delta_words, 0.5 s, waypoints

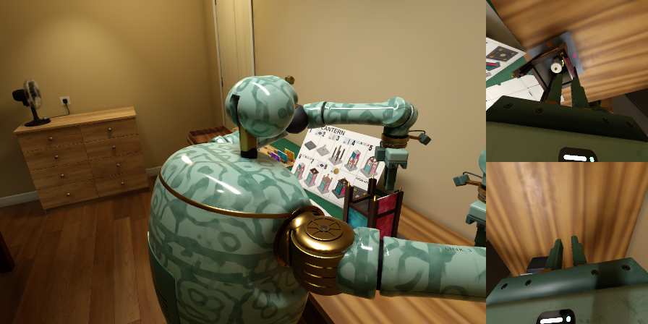R 525 483 573, 1 100 -1, 88 -1 48, 18. L 403 429 800, 0 100 0, -18 0 -98, 18. Base. Camera 660, -2 39 92, 100 6 0

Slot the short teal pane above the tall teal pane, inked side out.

R right 0 L right 6 up 21 away 13 cw 42 B500500500
